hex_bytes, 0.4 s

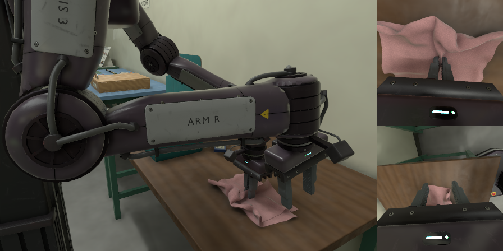R 215 294 432, 21 97 12, -86 24 -44, 50. L 178 432 641, 1 100 0, -48 0 88, 6. Base. Camera 446, 0 33 94, 100 0 0

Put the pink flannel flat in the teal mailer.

8008008008008008008BD7FB80080080880D7FEFD0800800800
